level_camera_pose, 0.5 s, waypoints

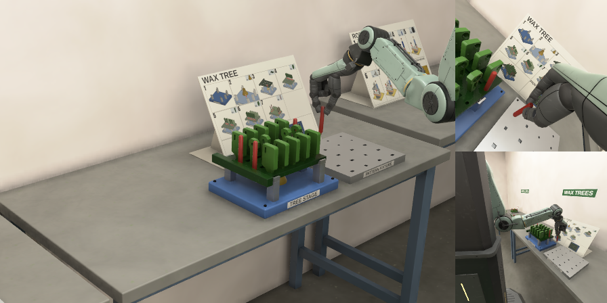R 296 692 2040, -4 100 4, -79 -5 61, 0, tips 19 41 148, 22 68 150, 8 54 76, -13 51 68. Base. Camera 863, 1 38 93, 100 -2 0
R574673760496600504421495561000t500500500i500500500m500500500r500500500 B500500500

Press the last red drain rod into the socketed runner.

R562670736496600502409495541000t501509498i501491497r500499501
